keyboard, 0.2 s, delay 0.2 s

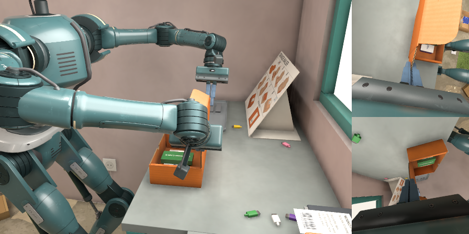R 55 349 670, 15 64 75, -98 1 19, 1. L 113 349 997, -11 90 -42, -98 -3 19, 2. Base. Camera 519, 0 37 93, 100 1 0

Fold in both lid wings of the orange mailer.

R> a1 w6 z5 L> a4 s1 q4
